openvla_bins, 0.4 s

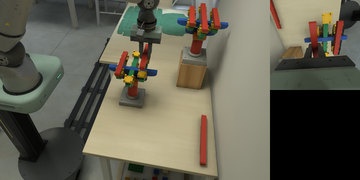R 41 -137 860, -1 71 70, -98 -13 13, 19. Base. Camera 1524, 1 -71 -70

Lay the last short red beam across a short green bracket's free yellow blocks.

126 132 136 128 128 128 0 128 128 128
